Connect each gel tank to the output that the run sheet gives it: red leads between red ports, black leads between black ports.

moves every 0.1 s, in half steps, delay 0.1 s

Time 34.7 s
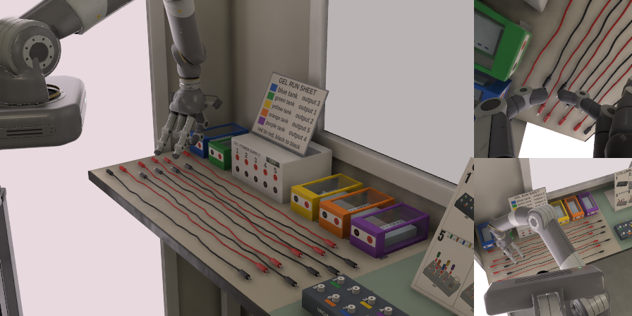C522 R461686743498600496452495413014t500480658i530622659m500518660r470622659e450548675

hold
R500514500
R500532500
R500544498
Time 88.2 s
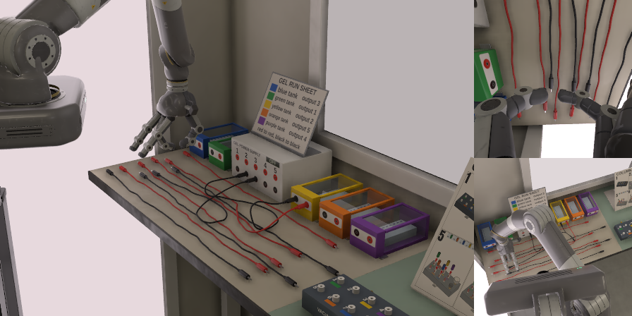C522 R451685736496600497415495447014t500480658i530624657m500518660r470624657e443539677

R500530498500496500500
R500542498500496500500
R502546500500496498500
R500544500e498530516
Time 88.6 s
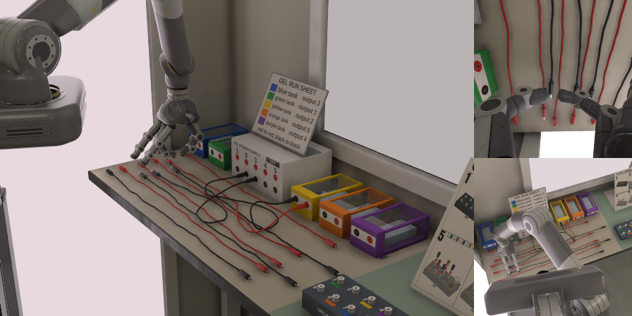C522 R451693736496600497417495445014t500480658i530624657m500518660r470624657e444543679

R500538500502498500500e499526514
R500534500e502526511
R500532498
R500526500
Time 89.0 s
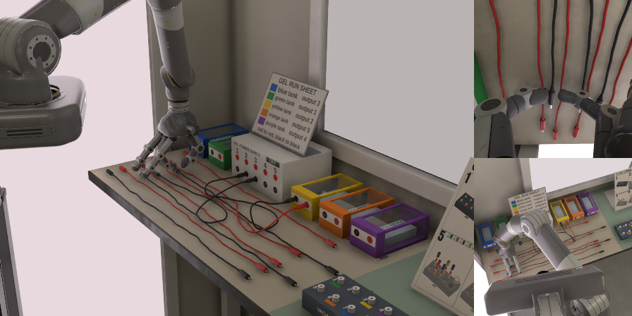C522 R451701736496600498417495444014t500480658i530624657m500518660r470624657e444550682

R500522500
R500514500
hold
R499504498
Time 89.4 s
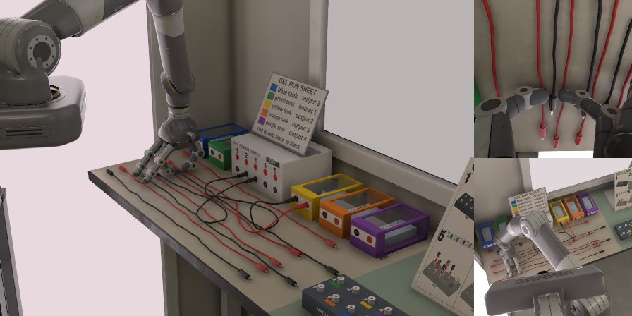C522 R452704736496600498417496444014t500481657i530624657m500518660r470624657e445554683

Rt500499502
Rt500502501m500496500
Rt500503501m500495500
Rt500504501
Rm500495500
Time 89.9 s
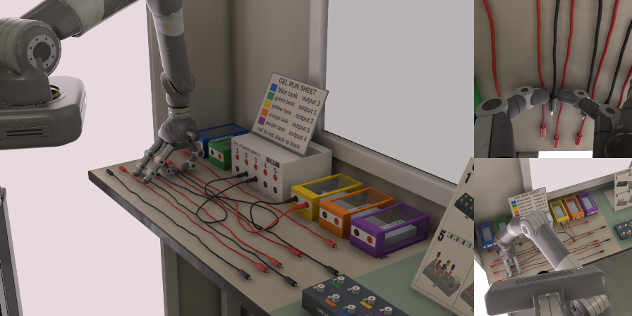C522 R452704736497600498417496444009t500483657i530624657m500515660r470624657e445554683

Rt500503501m500495500
Rt500503501
Rt500503501m500496501
Rt500500499m500498499
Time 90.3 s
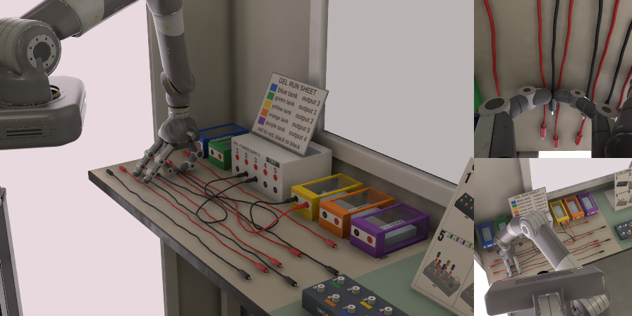C522 R452704736497600498417496444002t500485658i530624657m500511660r470624657e444553683

Rt500502498i500496503m500494497r500497503
Rt500505497i500493506m500491495r500494505
R499502498t500506497i500493506m500490495r500493506
R499486498i500492506m500492496r500492506
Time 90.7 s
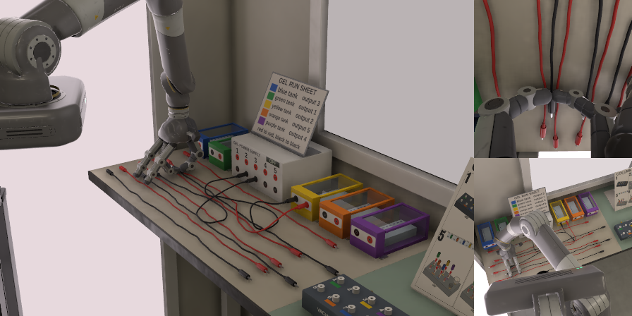C522 R452705736497600498417496444000t500486656i530620661m500508659r470621660e445554683

R499470498t500505498i500492506r500492506
R500460500i500492506r500492506
R500462500i500492505r500492505
R500476500i500492505r500492505
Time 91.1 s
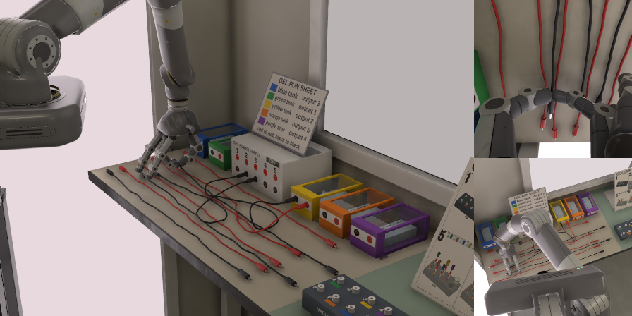C522 R452698736496600498417496444000t500486657i530611668m500508659r470612667e444549681

Ri500492505r500492505
Ri500492504r500492505
Rr500492504
Ri500496502r500492504
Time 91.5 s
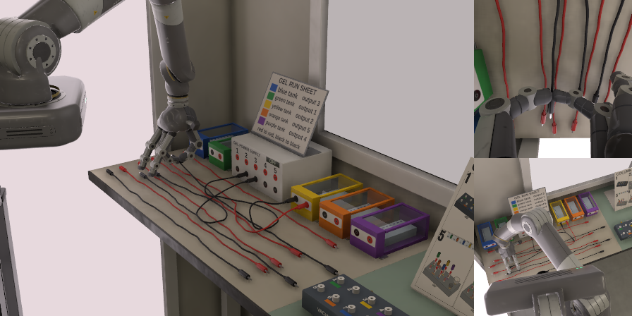C522 R452696736496600498417496444000t500486657i530601674m500508659r470602673e444547680

R500494498498502500500i500495502r500494503
R503476497498514500500
R510452494499528498500
R521424482497546497500
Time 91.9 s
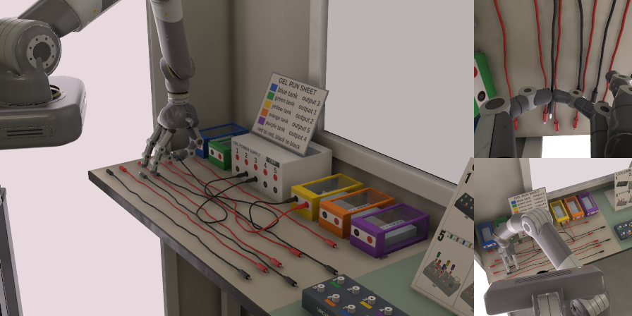C522 R452694736496600497415495448000t500486657i530596676m500508659r470596676e443545680

R529408472495562497500
R547416458494568499500
R560444446494568501500
R572490441492568500500e512490482
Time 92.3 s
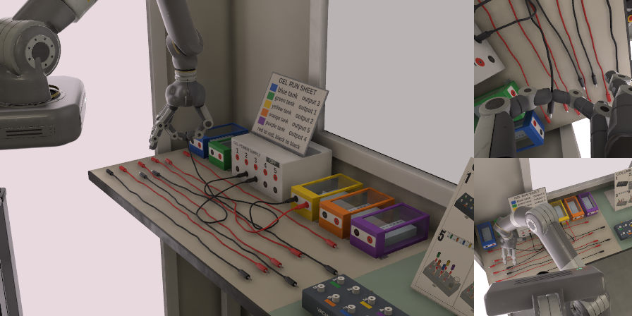C522 R460675728497600496400497495000t500486657i530595676m500508659r470595676e440531673

R574532446492568500500e523522499
R567568458494568501500
R561588469494568501500
R545584482493568503500
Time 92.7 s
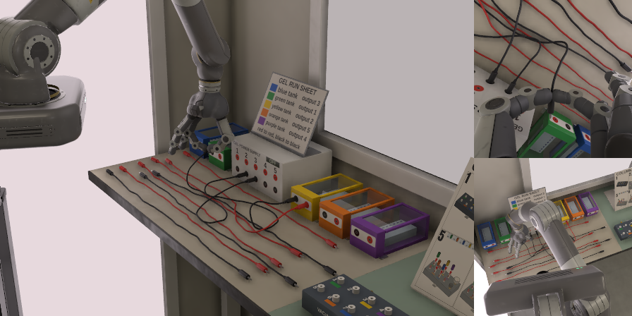C522 R475684718493599493411497546000t500486657i530595676m500508659r470595676e446535671

R530566493495564503500
R518546500498548501500
R513528505498530500500
R507512504498514500500
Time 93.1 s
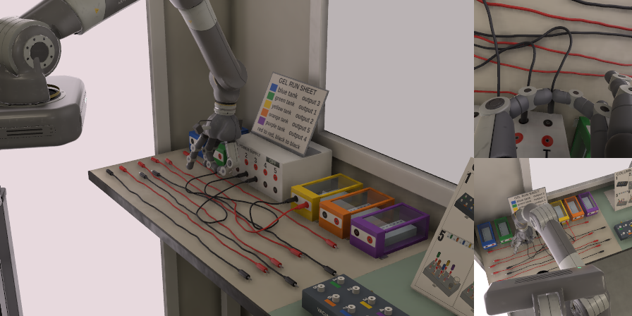C522 R482697716488599493439498579000t500486657i530595676m500508659r470595676e452549675

R501502502500504500500
hold
hold
hold
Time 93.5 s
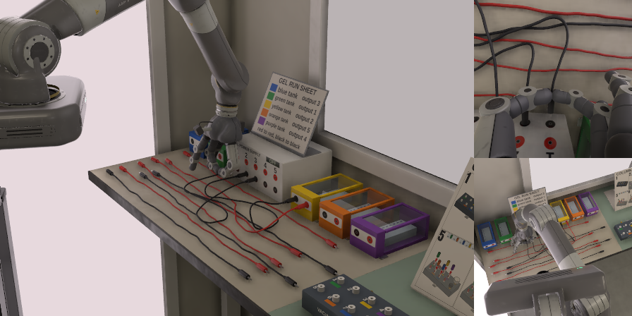C522 R482698717487599493442498581000t500486657i530595676m500508659r470595676e452551675

hold
hold
hold
R504500501
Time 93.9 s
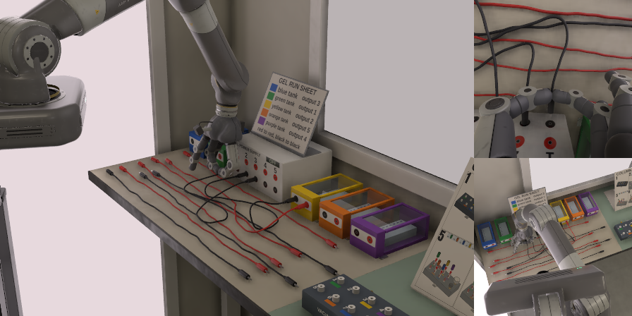C522 R482698717487599493442498581000t500486657i530595676m500508659r470595676e452551675

R509498504
R511498507
R509500506
R507502504503500497500
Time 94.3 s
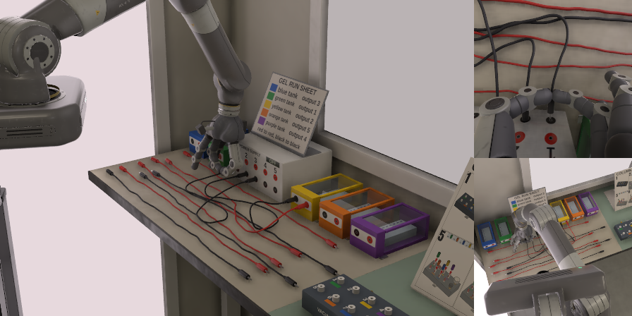C522 R484698718487599493442498581000t500486657i530595676m500508659r470595676e453552675

R507500504503498495500
R505498505504498493500
R503498507506498493500
hold
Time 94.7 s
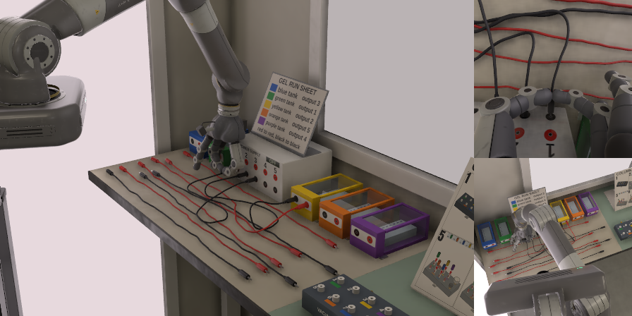C522 R485698719491600495441499581000t500486657i530595676m500508659r470595676e452552676

R502496500
hold
hold
R501498502500498498500t500506497m500491495r500499500
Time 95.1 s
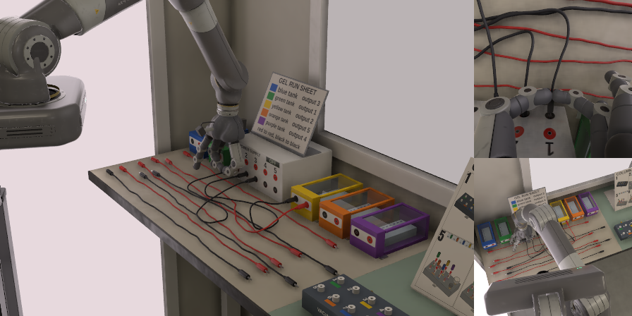C522 R485698719492600497441498580000t500486657i530595676m500508659r470595676e452551675

R505498503503496495500t500507497m500490494
R507498506509496490500
R511496507509496490500
R513496507506498491500
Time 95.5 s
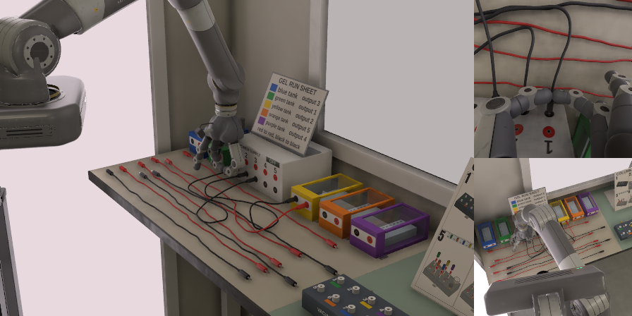C522 R486698720497600500439498579000t500486658i530595676m500508660r470594676e451549675

R513498507504498493500
R516496510503498497500
R518494512
R522494513
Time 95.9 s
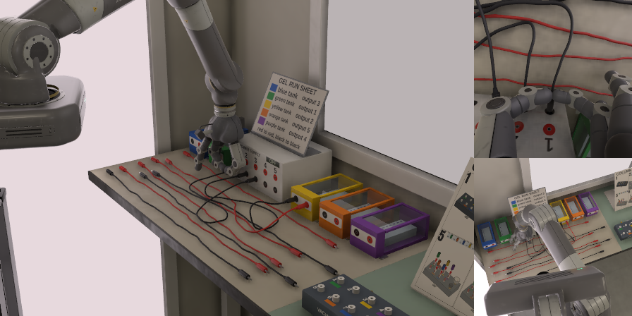C522 R487698720500600502438498578000t500487658i530595676m500508660r470594676e451548675

R520496513t500508495m500488493
hold
R518496510
R513496507
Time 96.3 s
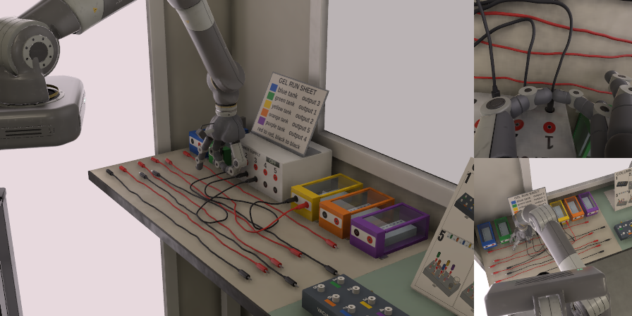C522 R488698721499600501438498579000t500487658i530595676m500508660r470594676e451549675

R509496506
R505496503
R502496500
hold
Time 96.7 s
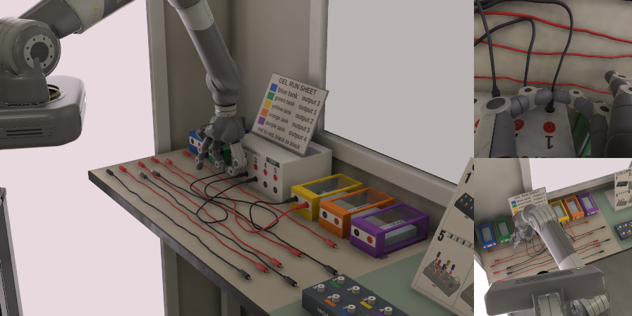C522 R488698721500600502438498578000t500487658i530595676m500508660r470594676e451548675

hold
R502498500t500507496i500501500m500489494r500502499
R500498500t500503497i500510495m500495496r500511495
R498498500t500497499i500520489m500504499r500517491
Rt500494500i500522486m500509500r500521487
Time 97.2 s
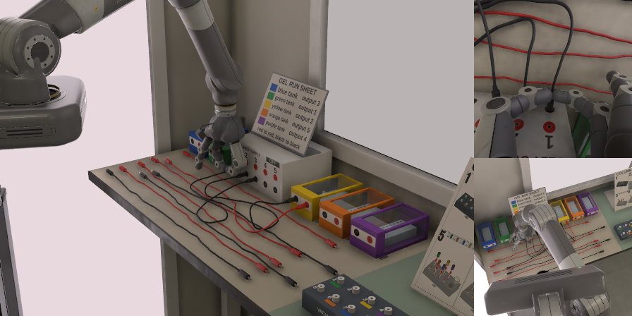C522 R488698721500600502438498578000t500486658i530600674m500508660r470600674e451548675

R496498499t500493500i500519486m500510501r500516489
Ri500513490r500515489
R497500497t500497500m500503500
R499498498t500499500r500506495
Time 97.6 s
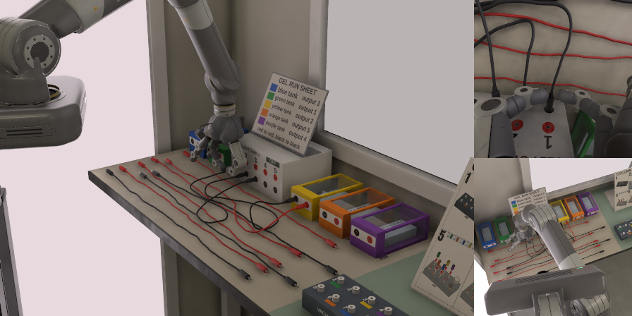C522 R487697721500600502438498578015t500480658i530623658m500518660r470621660e451547675

R500484498
R499470498500498500500
R492472498500486500500r500503498
R484484500500470500500e495484495
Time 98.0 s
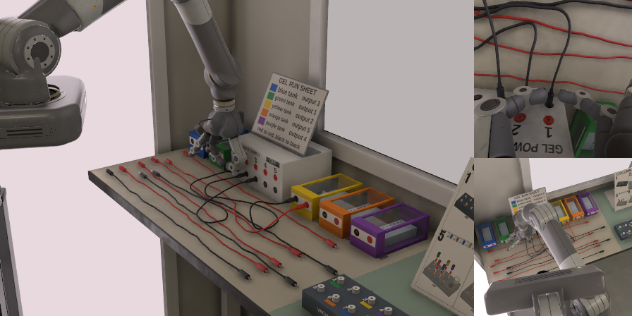C522 R486693720500600503436498577015t500479658i530624657m500518660r470622659e450544674

R465490508500452502500r500502498e492488500
R441494515500438502500e492488500
R424492527500434502500e484486507
R413488539500432502500
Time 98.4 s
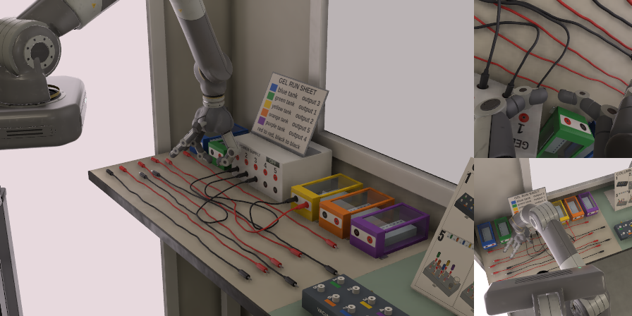C522 R477691723499600502411498546015t500479658i530624658m500518660r470625657e448541673

R408486550500432502500
R406486558500432502500
R413484564498434501500
R422484570498434501500
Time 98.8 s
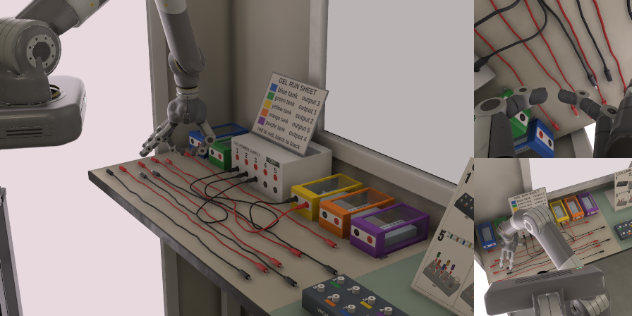C522 R457688734497600501400497495015t500479658i530624658m500518660r470625657e443539677

R440486572500440502500
R457490568500450502500
R479492555500470500500
R493496537500488500500
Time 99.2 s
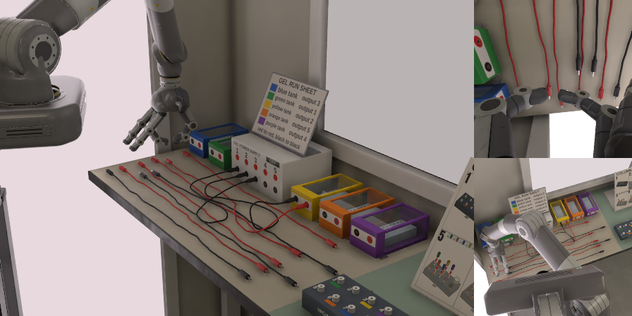C522 R445685749496600498411496454015t500479658i530624658m500518660r470625657e438543683

R500498518
hold
R502500500
hold
R500502500
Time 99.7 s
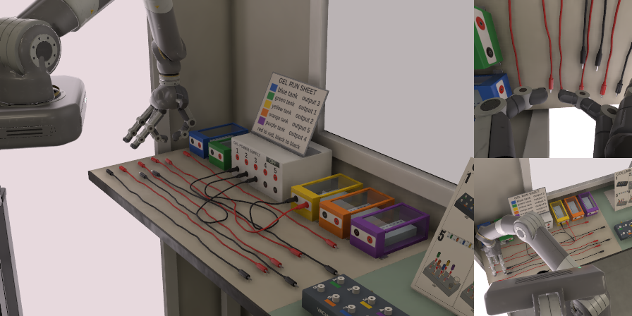C522 R444685753496600498412496452015t500479658i530624658m500518660r470625657e437546685

R500514500
R500530500500498500500
R500542500
R498548500500498500500
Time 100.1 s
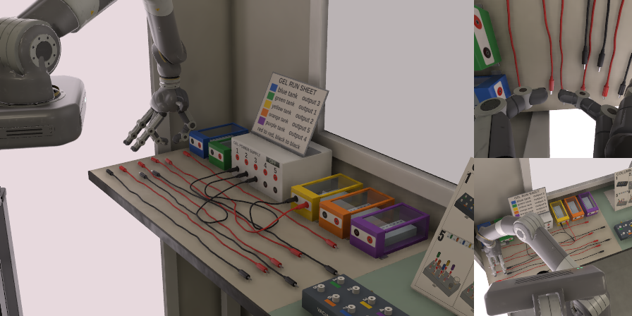C522 R444688753496600498413496452015t500479658i530624658m500518660r470625657e437549686

R500544500
R498538500
R500534500
R500530500
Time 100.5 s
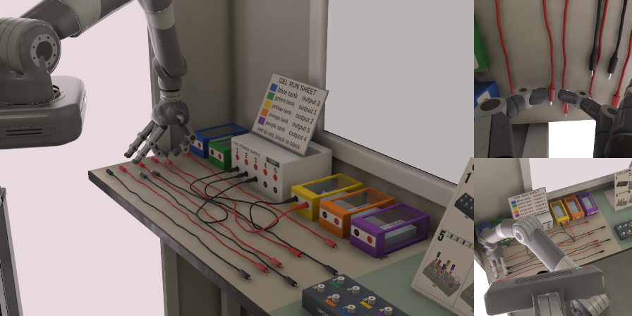C522 R444698753496600497413495451015t500479658i530624658m500518660r470625657e438556689

R500528498
R500524500
R500514498
hold
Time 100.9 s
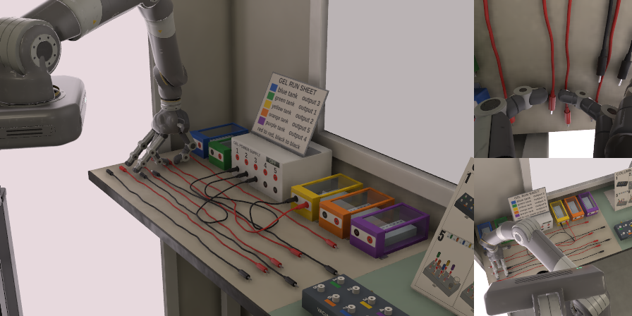C522 R444705753496600497413495451015t500479658i530624658m500518660r470625657e438561690

Rm500500501
R500502500
Rt500504500m500497501
Rt500505500m500496500
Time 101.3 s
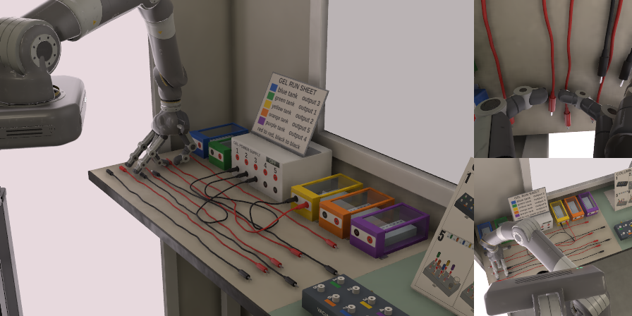C522 R444705753496600497413495451015t500480658i530624658m500518660r470625657e438562690

Rm500495500
Rt500504500m500495500
Rt500504500
Rm500496501
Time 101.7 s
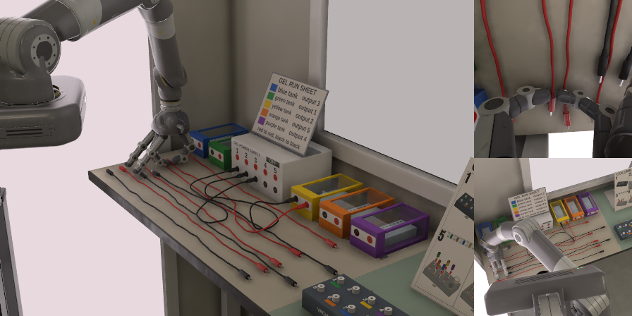C522 R444705753496600497413495451007t500484658i530624658m500514659r470625657e438562690

Rt500504500m500496501
Rt500499500m500500501
Rt500502498i500499500m500496498r500498502
Rt500502498i500497503m500495497r500494505
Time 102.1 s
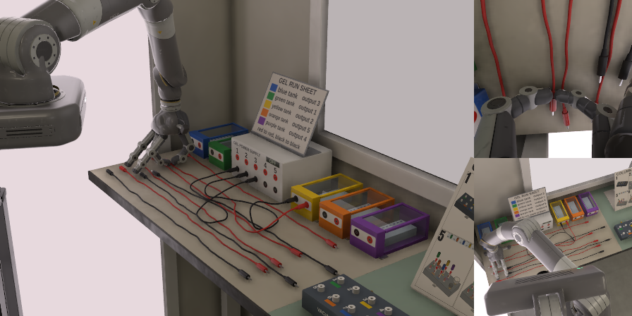C522 R444705753496600497413495451002t500487658i530624658m500512660r470625657e438562690

R502500499i500496504m500495498r500493506
R502484499t500503499i500497503r500494505
R500468500i500495504m500495498r500492506e493470494
R500458500i500494505m500496499r500492506e491464494
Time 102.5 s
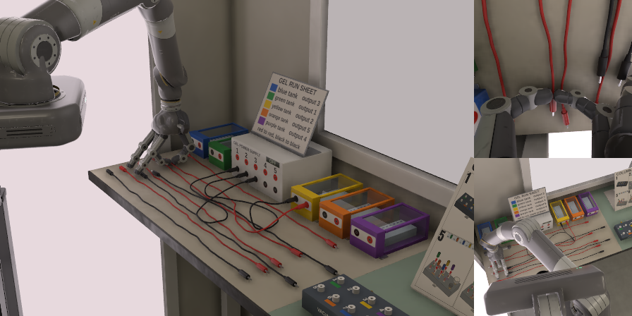C522 R444704753496600497413495451000t500487658i530619662m500511659r470618662e438560690

R500462500500498500500t500502499i500495504m500497499r500492506
R500478500t500502499i500495503r500493505
R500494500500500500500i500498502m500497498r500496503
Rr500498501
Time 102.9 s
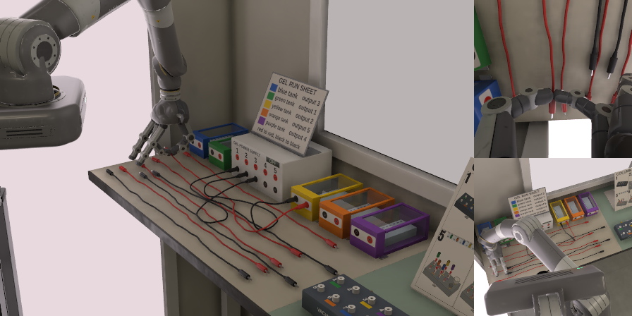C522 R444696753496600498413496450000t500488657i530613667m500510659r470610669e437554689

Ri500496502
R500496498500502500500i500497502r500501499
R503476495500508500500i500497502r500499500
R509450490498516500500i500496502r500498501
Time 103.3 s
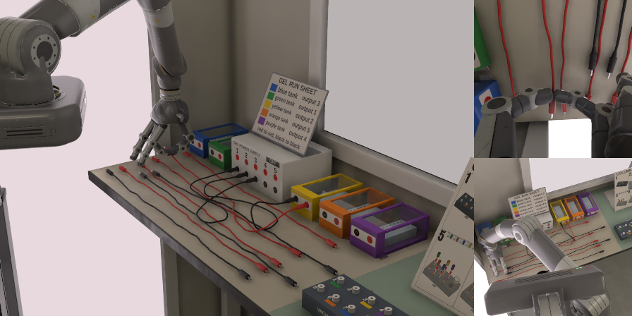C522 R444696753496600498413496451000t500488657i530609669m500510659r470608670e437554689

R517420479496528499500i500497502r500497502
R524398469496540499500m500496498r500496502
R531390454496548501500i500497501
R541394438494550501500t500503499m500495498r500497502
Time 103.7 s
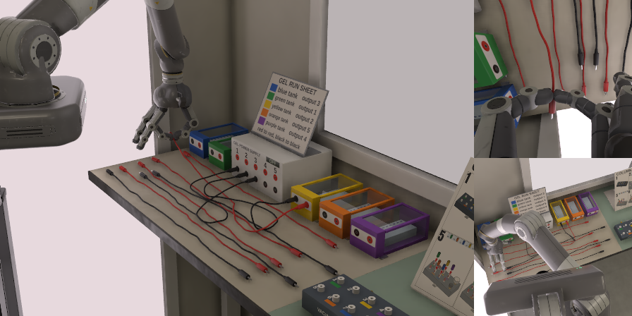C522 R448680749497600497405496470000t500488657i530606671m500510659r470605671e436540683

R553410422493550503500t500504498i500496502m500494497r500495502
R564430412493550503500i500493503r500494503
R574462404493552503500i500493504m500493496r500496502
R579494400493552503500t500505497i500494503m500492495r500496502e523478456
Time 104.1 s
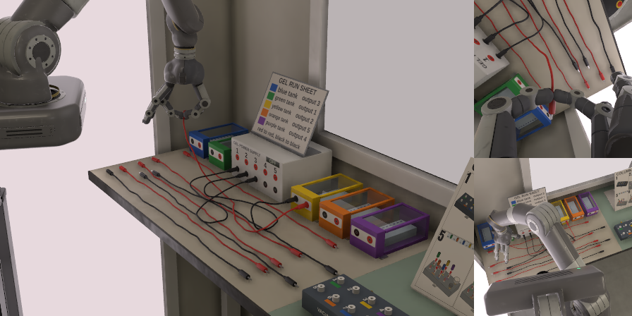C522 R459660733495600496400495508000t500488657i530602673m500510660r470599674e437523669

R580532406493550503500i500496502e535506473
R576560421495550503500m500491495e546532486
R570586438495550505500e555556501
R564596455497550503500
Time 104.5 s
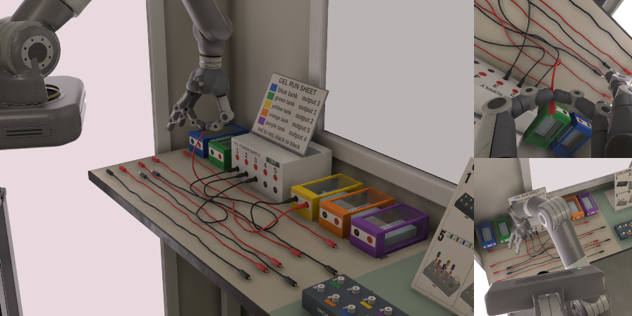C522 R476665713490599495412494546000t500488657i530595676m500510660r470596676e445524662

R549590475498548501500
R534574487498544501500
R523550499498532501500
R515532506500520500500
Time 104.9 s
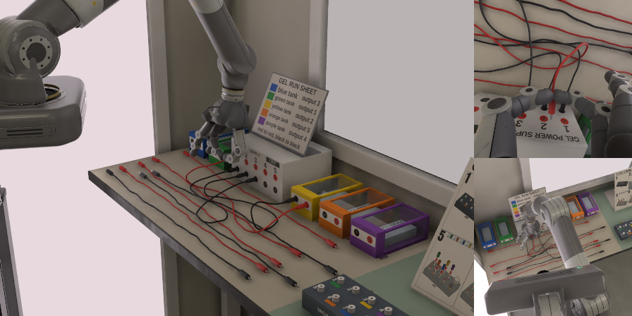C522 R487685706485599496435493575000t500488657i530595676m500510659r470595676e455539664

R507516506
R502504500500502500500
Rm500493496r500499500
Rt500503499m500496498
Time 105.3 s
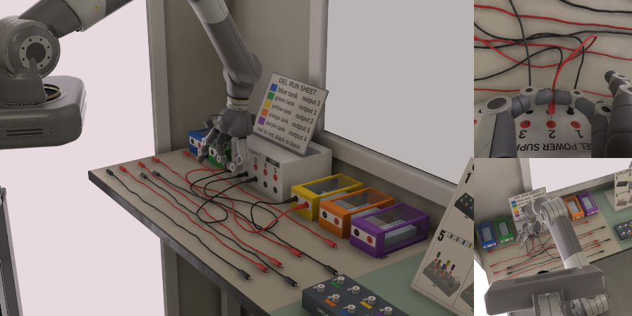C522 R489689707485599497442493581000t500488657i530595676m500510660r470595676e457543665

Rt500502499i500502499r500502499
R503500503i500505498r500505498
R506500508i500506497r500506497
R508500508r500505497
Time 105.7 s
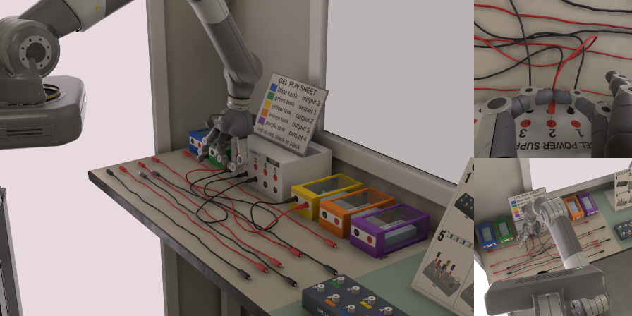C522 R489689707484599497442493581000t500488658i530596676m500510660r470596676e457543665

R509500506
R509500504503500497500i500502499r500503499
R507500504503498495500
R505498505506498493500
